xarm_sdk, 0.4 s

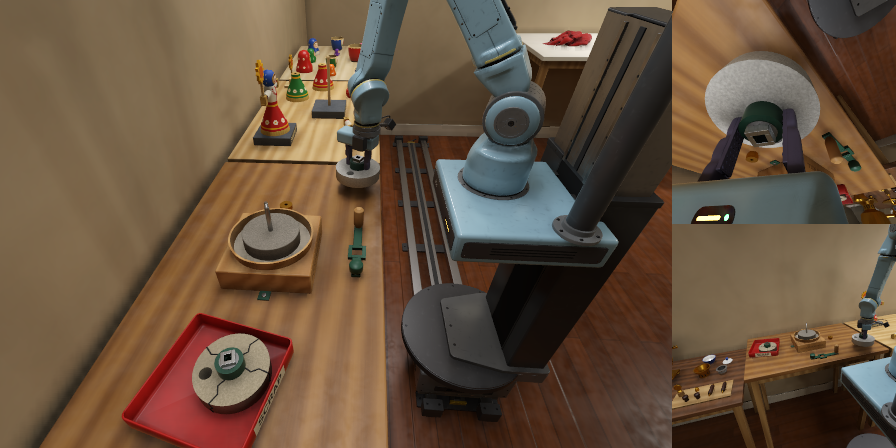R 378 -55 86, 0 0 -100, -87 49 0, 44. Base. Camera 382 767 557, 7 -77 -64, -100 -8 -2
arm.set_servo_cartesian([378.1, -55.3, 85.9, 179.9, 0.2, -119.0])
arm.set_gripper_position(514)
base.move(0.0, 0.0, 0.0)

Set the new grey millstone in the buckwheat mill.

arm.set_servo_cartesian([426.5, 24.1, 142.0, 180.5, 0.0, -110.1])
arm.set_gripper_position(401)
base.move(0.0, -0.1, 0.0)
